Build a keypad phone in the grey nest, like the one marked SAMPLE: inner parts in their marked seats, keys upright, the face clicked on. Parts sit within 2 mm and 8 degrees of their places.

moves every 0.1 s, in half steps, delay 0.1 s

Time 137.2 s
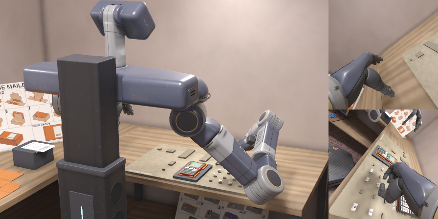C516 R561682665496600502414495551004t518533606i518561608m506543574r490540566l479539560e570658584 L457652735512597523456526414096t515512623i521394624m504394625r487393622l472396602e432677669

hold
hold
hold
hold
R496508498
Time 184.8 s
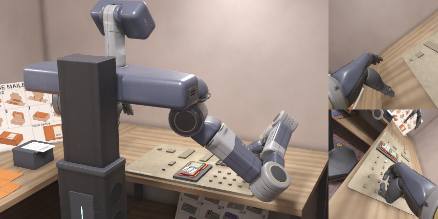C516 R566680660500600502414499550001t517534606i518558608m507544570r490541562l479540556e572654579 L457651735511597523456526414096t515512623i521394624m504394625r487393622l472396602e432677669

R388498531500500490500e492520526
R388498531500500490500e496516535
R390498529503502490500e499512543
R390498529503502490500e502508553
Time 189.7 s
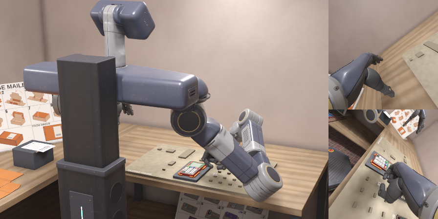C516 R544684674496600502414496550004t517533606i518561608m506543574r490540566l479539559e570659590 L457652735512597523456526414096t515512623i521394624m504394625r487393622l472396602e432677669

R499522498
R499514498
R499506498
R499502498
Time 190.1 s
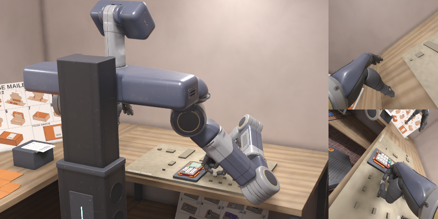C516 R545688674496600502414496551004t517533606i518561608m506543574r490540566l479539559e568660589 L457652735512597523456526414096t515512623i521394624m504394625r487393622l472396602e432677669

hold
hold
Rt500505500i500495500
hold
Ri500495500
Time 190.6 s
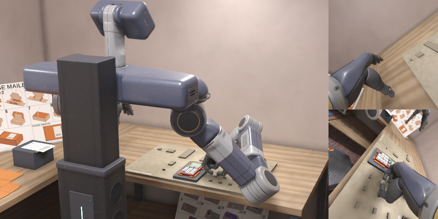C516 R545688673496600502414496551001t517535606i518559608m506543574r490540566l479539559e568660589 L457652735512597523456526414096t515512623i521394624m504394625r487393622l472396602e432677669

Rt500499500i500498499
Rt501500499i501497498m500500498r500501498l500500499
Rm500500497l500500498
Rt500502499m500500497r500500497
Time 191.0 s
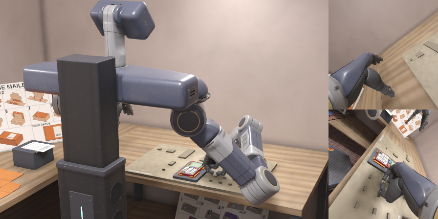C516 R545688673496600502414496551001t517534607i518558608m506543573r490540565l479539559e568660589 L457652735512597523456526414096t515512623i521394624m504394625r487393622l472396602e432677669

Rm500500497r500500497l500500498
hold
Rl500501498
hold
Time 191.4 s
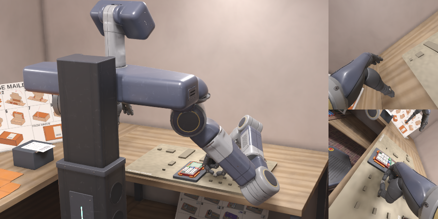C516 R545688673496600502414496551001t517534607i519558608m506544570r490541562l479539557e568660589 L457652735512597523456526414096t515512623i521394624m504394625r487393622l472396602e432677669

R499496498
R499488498
R493476500
R483464500
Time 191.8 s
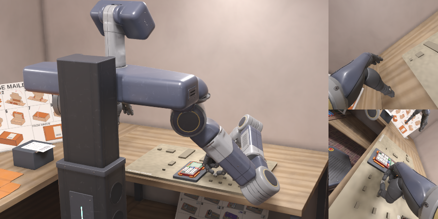C516 R544686673496600502414496551001t517534607i519558608m506543570r490541561l478540555e569660590 L457652735512597523456526414096t515512623i521394624m504394625r487393622l472396602e432677669

R460464500501500494500
R427478502501500484500e509492523
R404490504500500480500e507494537
R398496503500500480500e503496550
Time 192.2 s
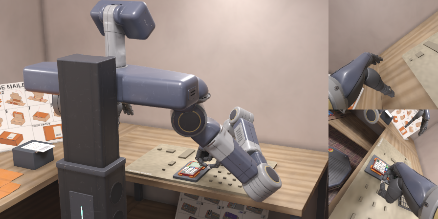C516 R533681674504600502414503550001t517534607i519558608m506543570r490541561l478540555e571658595 L457652735512597523456526414096t515512623i521394624m504394625r487393622l472396602e432677669

R410500502500500483500e499498553
R436502500502502489500e497500542
R463504500502502493500
R482506499t501503498
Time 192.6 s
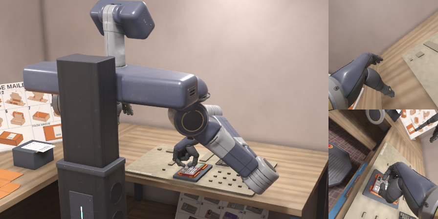C516 R517681675516599502415512551001t517534607i519558608m506543570r490541561l478540555e570658604 L457652735512597523456526414096t515512623i521394624m504394625r487393622l472396602e432677669

R494504499
R497502500
R499500498
hold
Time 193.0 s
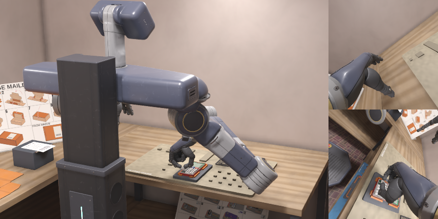C516 R515682675516599503415512551001t518534606i519558608m506543570r490541561l478540555e570658605 L457652735512597523456526414096t515512623i521394624m504394625r487393622l472396602e432677669

hold
hold
R499508498496496501500
R500516500492494503500
R500514500
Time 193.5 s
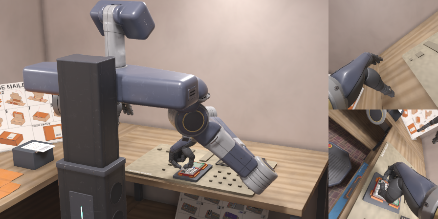C516 R515683675516599501414513550001t518534606i519558608m506543570r490541561l478540555e570658605 L457652735512597523456526414096t515512623i521394624m504394625r487393622l472396602e432677669

R499510498498500501500
R496504495
R494500495t500502499
Rt500501500i500499500
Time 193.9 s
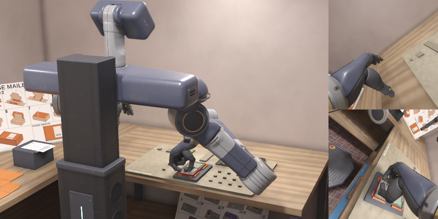C516 R515685675514599499414513549001t518534606i519558608m506543570r490541561l478540555e569659605 L457652735512597523456526414096t515512623i521394624m504394625r487393622l472396602e432677669

Rt500499500i500501500
Rt500498500i500502500
Ri500503500
Rt500499500m500500502r500500502l500500501
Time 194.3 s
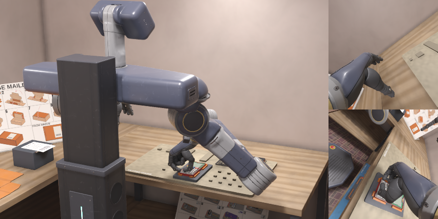C516 R515685675514599499414513549003t518533606i519559608m506543570r490541561l478540555e569659605 L457652735512597523456526414096t515512623i521394624m504394625r487393622l472396602e432677669

Ri499502500m500500503l500499502
Rm500500504l501499503
Rr500500502
Rr500500502l500500502
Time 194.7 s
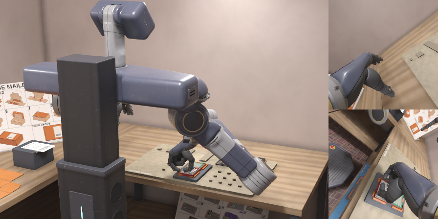C516 R515685675514599499414513549005t518533606i518562608m506543573r490541563l479539558e569659605 L457652735512597523456526414096t515512623i521394624m504394625r487393622l472396602e432677669

Rr500500502
R499498498m500500501l500500501
R499490498
R501482502t500496500i500504499
R522478516500500503500t499487500i499512499
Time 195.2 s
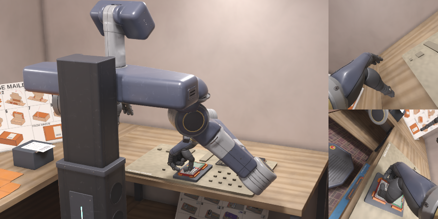C516 R515683675514599500414513549005t518532606i518562608m506543574r490540566l479539559e570658606 L457652735512597523456526414096t515512623i521394624m504394625r487393622l472396602e432677669

R546480535501500504500t498484504i498519504
R565490551501498504500
R577496560500498507500t498491503i498508503
R582498564502500509500e515474521
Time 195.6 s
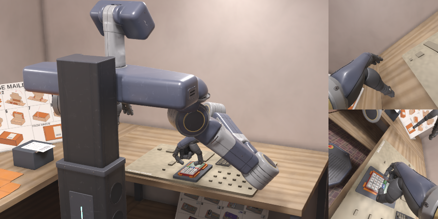C516 R526680684511599499413510548030t516517610i516580612m506543574r490540566l479539559e573654609 L457652735512597523456526414096t515512623i521394624m504394625r487393622l472396602e432677669

R582500564502500509500e516470528
R581500562500500507500
R581500562500500507500
R580500560502500506500
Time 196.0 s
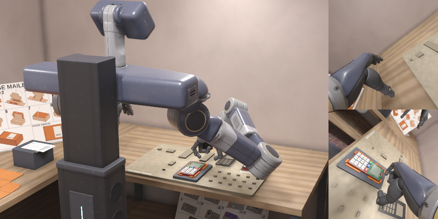C516 R544680698504600499412504548033t515513610i515581612m506543574r490540566l479539559e575648617 L457652735512597523456526414096t515512623i521394624m504394625r487393622l472396602e432677669

R574500557502500506500
R558502544501500504500
R539506529501500502500
R520508513
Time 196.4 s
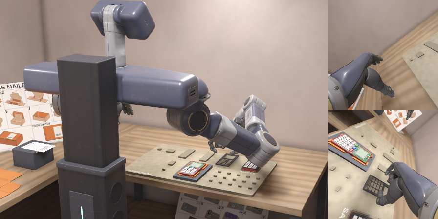C516 R558681710499600500412499547033t515513610i515581612m506543574r490540566l479539559e575642626 L457652735512597523456526414096t515512623i521394624m504394625r487393622l472396602e432677669

R508508504
hold
hold
hold
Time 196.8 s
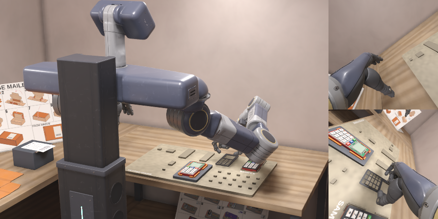C516 R560682711499600500412499548033t515513610i515581612m506543574r490540566l479539559e575642627 L457652735512597523456526414096t515512623i521394624m504394625r487393622l472396602e432677669

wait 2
R498510497
R499520496e499502498
R500522497
R499520498
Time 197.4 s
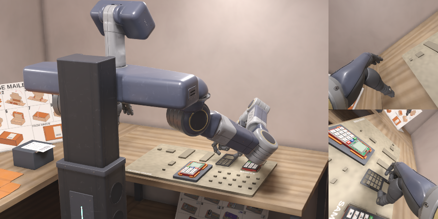C516 R560685711500600500412499548033t515513610i515581612m506543574r490540566l479539559e574643626 L457651735512597523456526414096t515512623i521394624m504394625r487393622l472396602e432677669

R499516498
R499508498
hold
hold
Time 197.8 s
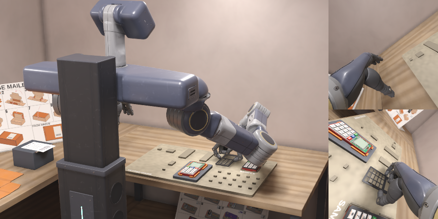C516 R560688711500600500412499548034t515513610i515581612m506543574r490540566l479539559e574644626 L457652735512597523456526414096t515512623i521394624m504394625r487393622l472396602e432677669

Ri501496496
hold
Ri501496497
Rt500503500i500500502
Rt500506499i500498501m500500497r500500498l500500498
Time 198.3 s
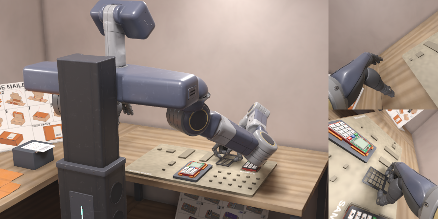C516 R560688711500600500412499548032t515513610i516578608m506543574r490540566l479539559e574644626 L457652735512597523456526414096t515512623i521394624m504394625r487393622l472396602e432677669

Ri500498501r500500497l501500497
Ri500497499m500500497
Rt500503500m500500497r500500497l501501497
Rm500500497r500500497
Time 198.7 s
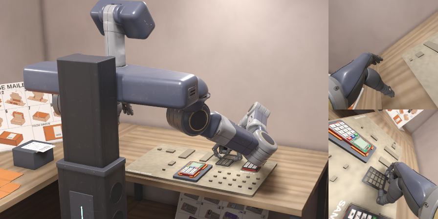C516 R560688711500600500412499548031t515515609i515579610m506543571r490540563l479539557e574644626 L457652735512597523456526414096t515512623i521394624m504394625r487393622l472396602e432677669

Rm500500497l500500498
Rt501503500m500500497r500500497l500500498
hold
R499496498m500500497r500501498l500501498
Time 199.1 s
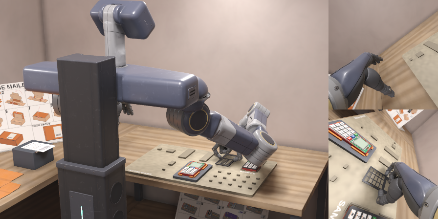C516 R560688711500600500412500548031t515515610i516578610m506543567r490540559l479540554e574644626 L457652735512597523456526414096t515512623i521394624m504394625r487393622l472396602e432677669

R499490498
R499478498501500502500
R495468496t500503499m500501499r499501499
R482464486
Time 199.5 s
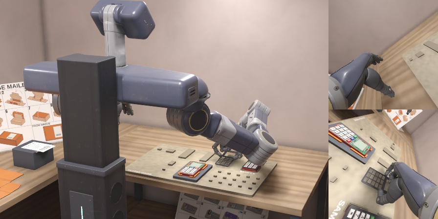C516 R560684711499600501412499548031t516515610i516578609m506544565r490541558l479541553e575643626 L457652735512597523456526414096t515512623i521394624m504394625r487393622l472396602e432677669

R467466475
R450480463e506514471
R438492454e501524462
R433498450e496530461
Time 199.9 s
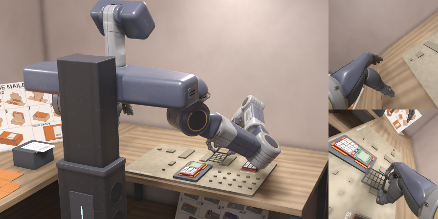C516 R550679703499600501412499548031t516515609i516578609m506544564r490542558l478541552e576646619 L457652735512597523456526414096t515512623i521394624m504394625r487393622l472396602e432677669

R432498448e491530464
R432498448e489528468
R433500450e489526471
R439500455
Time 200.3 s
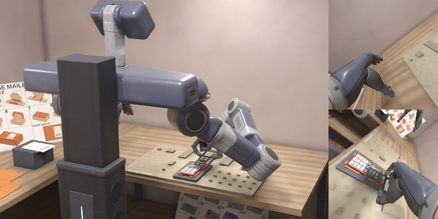C516 R535679692499600501412499548031t516515609i516578609m506544564r490542558l478541552e573653611 L457652735512597523456526414096t515512623i521394624m504394625r487393622l472396602e432677669

R446498460
R457500469500498500500
R469502475
R481504484
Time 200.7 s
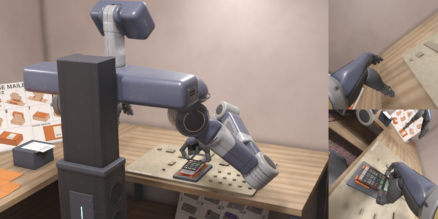C516 R526680685499600501412499547031t516515609i516578609m506544564r490542558l478541552e571657607 L457652735512597523456526414096t515512623i521394624m504394625r487393622l472396602e432677669

R490504493
R495502496
hold
hold
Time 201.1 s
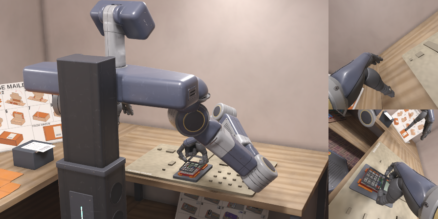C516 R525680684499600501412499547031t516515609i516578609m506544564r490542558l478541552e570658606 L457652735512597523456526414096t515512623i521394624m504394625r487393622l472396602e432677669

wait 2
R500506500491498502500
R501514502485496504500
R501514502490496503500
R500512500
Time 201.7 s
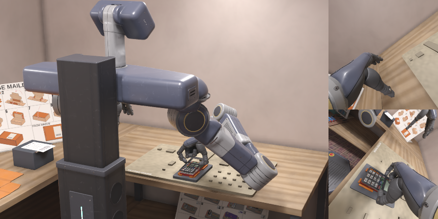C516 R525682684498600494411501545031t516515609i516578609m506544564r490542558l478541552e571657609 L457652735512597523456526414096t515512623i521394624m504394625r487393622l472396602e432677669

R499508498
R499504498
R499502498502498499500t499503499i501496499
R499500498503498498500
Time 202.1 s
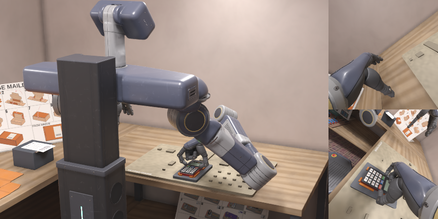C516 R525684684498600494411501545031t516515609i516578609m506544564r490542558l478541552e570657609 L457652735512597523456526414096t515512623i521394624m504394625r487393622l472396602e432677669

R499500498503502498500
R499500498502506499500
R498498497502502499500
R498500497503494498500
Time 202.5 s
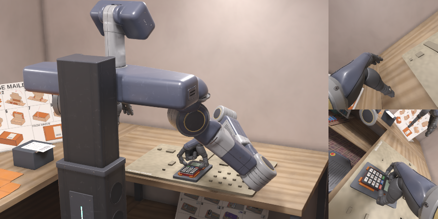C516 R525684685499600495411501546032t515514609i516578609m506544564r490542558l478541552e570658608 L457652735512597523456526414096t515512623i521394624m504394625r487393622l472396602e432677669

R498500497503498498500
R498498497502506499500e501500492
R498498497503502500500e504496495
R498500497503494500500
